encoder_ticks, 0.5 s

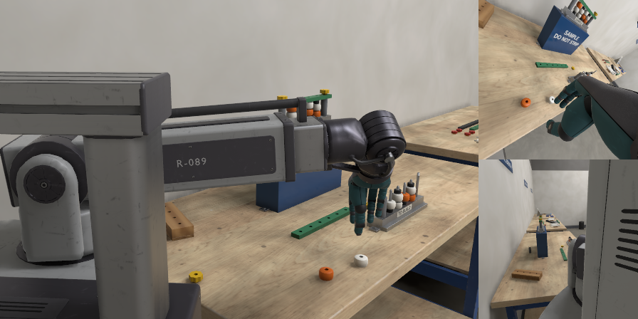R joints 81 94 32 36 -84 -76, 242 -501 154, 0 0 -100, 100 -9 0, 36, tips 15 22 122, 21 73 123, 4 73 123, -13 73 120, -28 76 108. Torso joints 670. Base. Camera -631 -324 526, 96 6 -27, 7 -100 0
2967,3117,32,2453,1088,1183,36,15,22,122,21,73,123,4,73,123,-13,73,120,-28,76,108,670,0,0,2048

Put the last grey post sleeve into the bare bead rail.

2930,3138,25,2441,1110,1253,35,15,22,122,21,73,123,4,73,123,-13,73,120,-28,76,108,670,0,0,2048
